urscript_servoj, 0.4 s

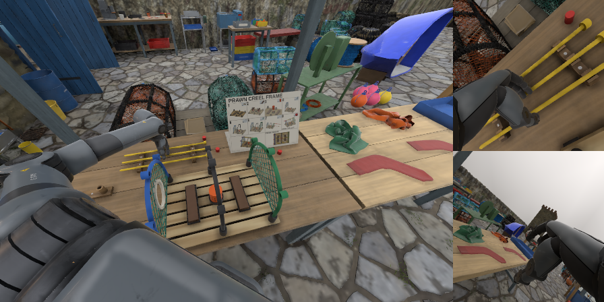R joints -27 27 44 139 48 -47 1, 421 -528 332, 65 -15 -74, 73 -15 67, 52, tips 16 0 124, 28 92 125, 6 44 75, -13 40 66. L joints 6 75 -21 89 69 -71 45, 459 541 59, -40 -29 -87, -68 -54 49, 45, tips 17 -16 123, 26 -77 125, 6 -78 125, -15 -78 121. Torso joints 702. Base. Camera 122 33 656, 61 28 -74, 42 -91 0
servoj([-0.4788, 0.4732, 0.7692, 2.4347, 0.8363, -0.8238, 0.0194]) # right
rq_move(118) # right
set_thumb([0.016, 0.000, 0.124]) # right
set_index([0.028, 0.092, 0.125]) # right
set_middle([0.006, 0.044, 0.075]) # right
set_ring([-0.013, 0.040, 0.066]) # right
servoj([0.1069, 1.3135, -0.3597, 1.5503, 1.2094, -1.2376, 0.7922]) # left
rq_move(135) # left
set_thumb([0.017, -0.016, 0.123]) # left
set_index([0.026, -0.077, 0.125]) # left
set_middle([0.006, -0.078, 0.125]) # left
set_ring([-0.015, -0.078, 0.121]) # left
set_torso([0.702])
set_base([0.000, 0.000, 0.0000])

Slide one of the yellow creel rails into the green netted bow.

servoj([-0.4739, 0.4741, 0.7626, 2.4370, 0.8242, -0.8280, 0.0258]) # right
set_thumb([0.017, 0.000, 0.124]) # right
servoj([0.0696, 1.2833, -0.3773, 1.5531, 1.1857, -1.1927, 0.7929]) # left
rq_move(176) # left
set_thumb([0.017, -0.022, 0.123]) # left
set_index([0.026, -0.068, 0.125]) # left
set_middle([0.006, -0.068, 0.124]) # left
set_ring([-0.015, -0.069, 0.121]) # left
set_base([0.000, 0.000, -0.0001])
